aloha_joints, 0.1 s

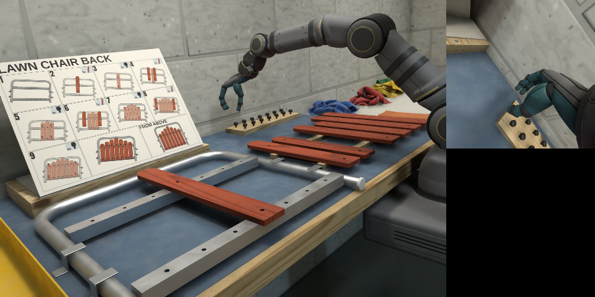R joints -12 35 -12 62 18 43 -18, 664 83 101, 9 1 -100, 97 24 9, 34, tips 13 16 105, 20 63 105, 6 63 105. Torso joints 426. Base. Camera -169 863 289, 73 -63 -27, -67 -73 -10
[-0.214, 0.619, -0.214, 1.074, 0.323, 0.746, -0.313, 0.43, 0.013, 0.016, 0.105, 0.020, 0.063, 0.105, 0.006, 0.063, 0.105, 0.426, 0.000, 0.000, 0.000]

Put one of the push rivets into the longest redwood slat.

[-0.154, 0.787, -0.272, 0.879, 0.320, 0.753, -0.198, 0.42, 0.013, 0.016, 0.105, 0.020, 0.063, 0.105, 0.006, 0.063, 0.105, 0.426, 0.000, 0.000, 0.000]
